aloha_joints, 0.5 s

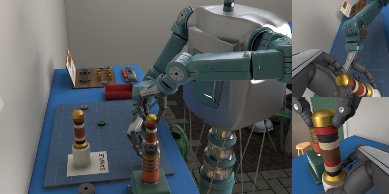R joints 37 3 -52 89 33 -50 53, 451 157 78, -20 68 -70, 96 29 0, 34, tips 16 14 124, 17 79 125, 7 45 63. L joints 116 55 -116 114 106 -41 -15, 447 165 208, 0 0 -100, -42 91 0, 28, tips 16 -26 124, 24 -68 125, 7 -69 125. Torso joints 354. Base. Camera 868 946 696, -41 -81 -42, -89 45 1
[2.025, 0.960, -2.026, 1.987, 1.853, -0.720, -0.254, 0.29, 0.016, -0.026, 0.124, 0.024, -0.068, 0.125, 0.007, -0.069, 0.125, 0.640, 0.053, -0.915, 1.552, 0.568, -0.868, 0.922, 0.35, 0.016, 0.014, 0.124, 0.017, 0.079, 0.125, 0.007, 0.045, 0.063, 0.354, 0.000, 0.000, 0.000]

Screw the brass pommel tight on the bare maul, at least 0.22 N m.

[1.783, 0.723, -1.762, 1.510, 2.308, -1.341, -1.441, 0.14, 0.016, -0.055, 0.113, 0.022, -0.054, 0.121, 0.006, -0.054, 0.119, 0.638, 0.053, -0.919, 1.541, 0.570, -0.861, 0.916, 0.20, 0.017, 0.046, 0.116, 0.019, 0.047, 0.117, 0.007, 0.045, 0.062, 0.356, 0.000, 0.000, 0.000]
